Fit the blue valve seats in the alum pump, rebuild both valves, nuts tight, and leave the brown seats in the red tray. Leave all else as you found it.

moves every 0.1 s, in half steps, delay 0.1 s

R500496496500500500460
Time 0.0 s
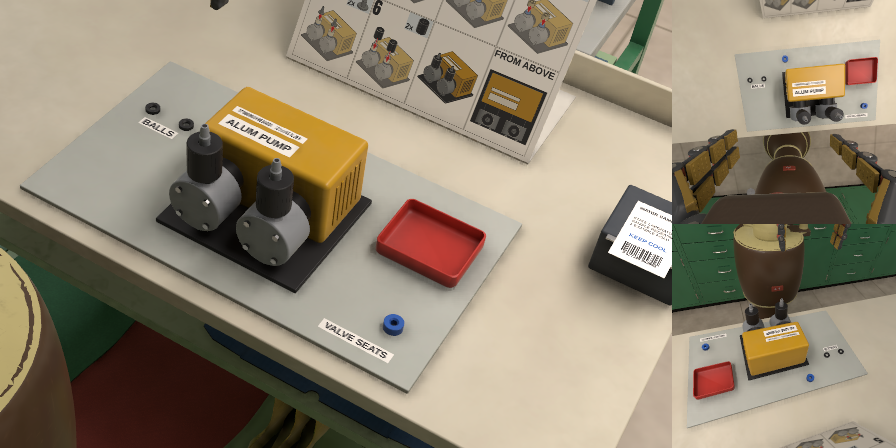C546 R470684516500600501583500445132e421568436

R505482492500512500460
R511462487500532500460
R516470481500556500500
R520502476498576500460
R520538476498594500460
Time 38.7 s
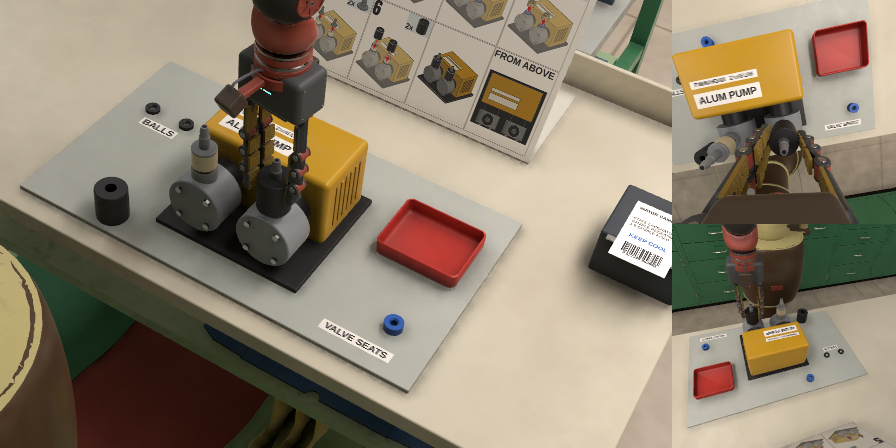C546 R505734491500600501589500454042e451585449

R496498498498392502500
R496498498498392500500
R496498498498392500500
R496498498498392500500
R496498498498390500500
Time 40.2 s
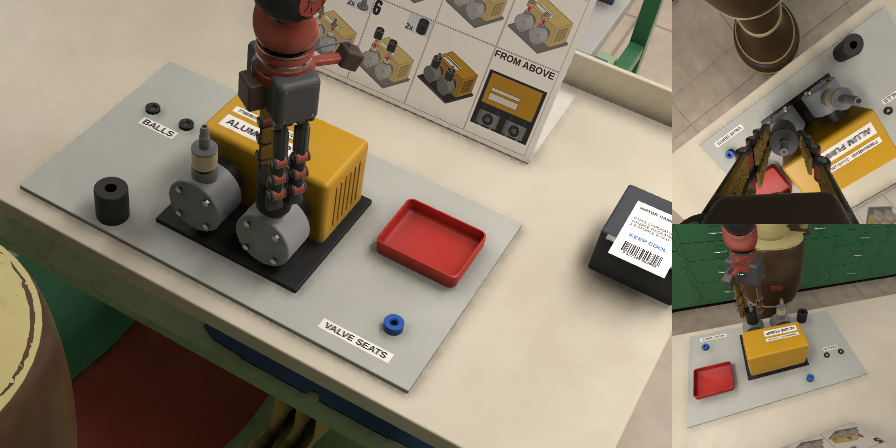C546 R504734491500600501456499590042e451585449

R498498498500500500510
hold
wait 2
R498498500
hold
R498496500500508500500
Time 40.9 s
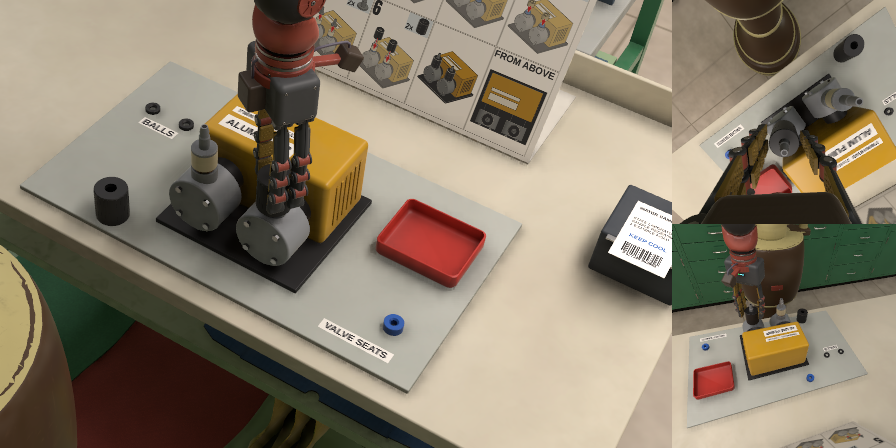C546 R504734491500600500456500590052e451585449

R498496498500546500500
R498496498500588498500
R500498498500610498500
R498498500500612500500
R498498500500612500500
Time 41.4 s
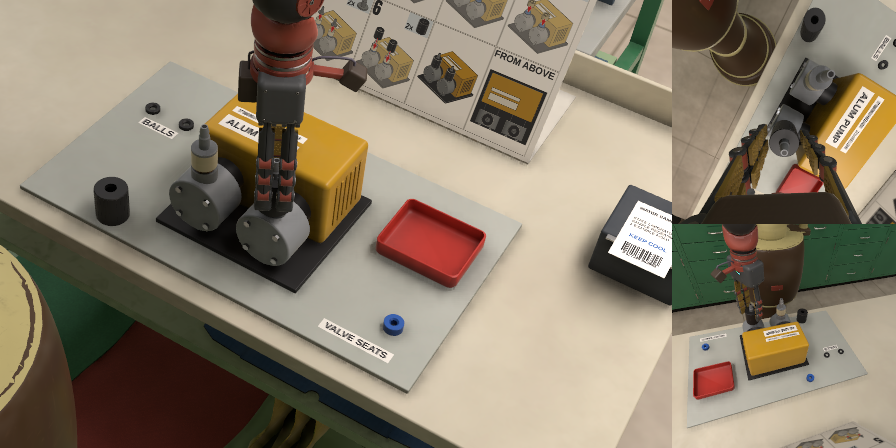C546 R504734491500600500509500600052e451585449

R498496500498612500500
R498496498500612500500
R500496498500612498500
R498498498500614498500
R498496498500614500500
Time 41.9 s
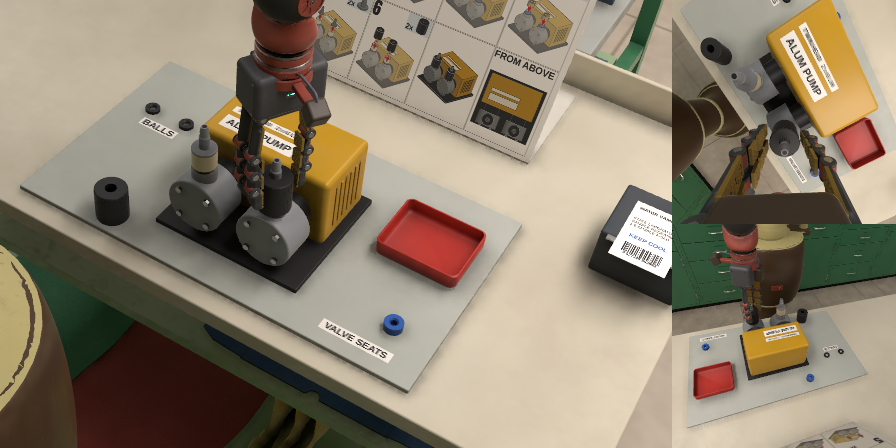C546 R504734491500600500595500533052e451585449

R498496498500612500500
R500496500500612500500
R498498500500612500500
R498498498500612500500
R498498498500612500500
